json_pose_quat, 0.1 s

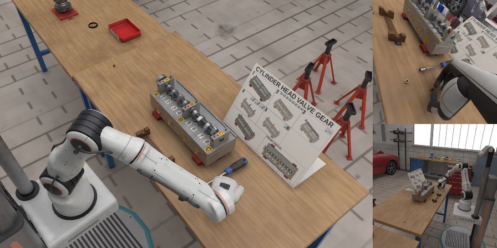R 441 -392 7, 0 0 -100, 87 49 0, 6, tips 24 46 155, 25 86 156, 8 61 105, -14 58 93, -30 56 85. Base. Camera -43 -783 1178, 43 49 -76, 75 -66 0
{"arm": {"position": [0.441, -0.392, 0.007], "rotation": [0.002, -0.505, -0.863, -0.001], "gripper": 0.006, "thumb": [0.024, 0.046, 0.155], "index": [0.025, 0.086, 0.156], "middle": [0.008, 0.061, 0.105], "ring": [-0.014, 0.058, 0.093], "little": [-0.030, 0.056, 0.085]}, "base": [0.000, 0.000, 0.000]}

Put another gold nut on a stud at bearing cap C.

{"arm": {"position": [0.441, -0.390, -0.002], "rotation": [0.002, -0.490, -0.872, -0.002], "ring": [-0.014, 0.058, 0.094]}}
